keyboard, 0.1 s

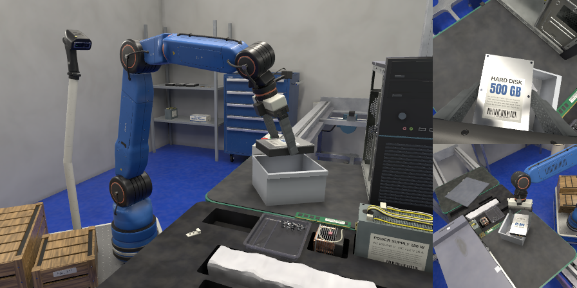R 204 267 939, 36 93 12, 27 1 -96, 101. Camera 404, 0 27 96, 100 1 0

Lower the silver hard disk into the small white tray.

> s12 e2 x10
